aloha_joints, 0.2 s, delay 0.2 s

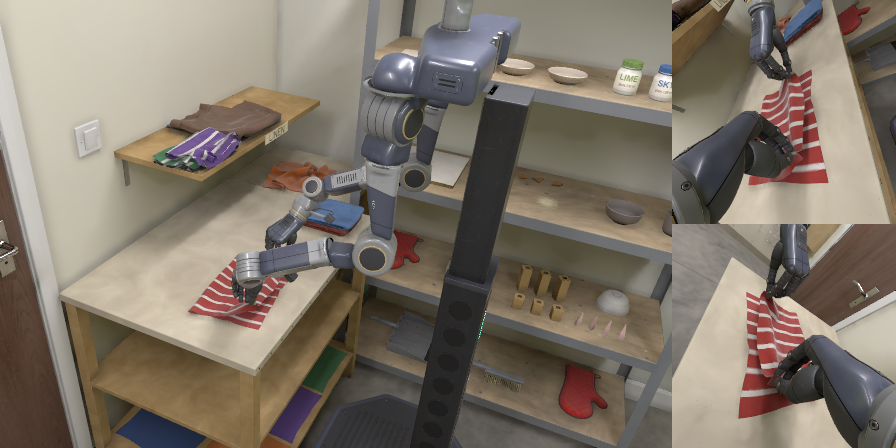R joints -13 10 -1 57 45 -45 -81, 442 -15 865, 11 4 -99, 38 92 8, 0, tips 15 40 123, 21 54 126, 4 54 125, -13 48 122, -27 50 109. L joints 70 7 -58 63 53 -59 -100, 416 196 865, 12 -2 -99, -47 88 -8, 0, tips 15 -42 123, 21 -55 126, 4 -50 124, -13 -47 122, -28 -49 109. Torso joints 843. Base. Camera -221 1254 1837, 31 -80 -50, -91 -40 7
[1.216, 0.118, -1.015, 1.101, 0.920, -1.033, -1.739, 0.00, 0.015, -0.042, 0.123, 0.021, -0.055, 0.126, 0.004, -0.050, 0.124, -0.013, -0.047, 0.122, -0.028, -0.049, 0.109, -0.223, 0.178, -0.023, 0.987, 0.777, -0.783, -1.420, 0.00, 0.015, 0.040, 0.123, 0.021, 0.054, 0.126, 0.004, 0.054, 0.125, -0.013, 0.048, 0.122, -0.027, 0.050, 0.109, 0.843, 0.000, 0.000, 0.000]

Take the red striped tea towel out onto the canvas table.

[1.236, 0.158, -1.092, 1.063, 0.910, -1.073, -1.630, 0.00, 0.016, -0.050, 0.120, 0.021, -0.046, 0.123, 0.004, -0.049, 0.124, -0.013, -0.048, 0.122, -0.028, -0.050, 0.109, -0.217, 0.189, -0.022, 0.955, 0.743, -0.863, -1.346, 0.00, 0.016, 0.049, 0.120, 0.020, 0.047, 0.123, 0.004, 0.052, 0.124, -0.013, 0.048, 0.122, -0.027, 0.051, 0.109, 0.842, 0.000, 0.000, 0.000]
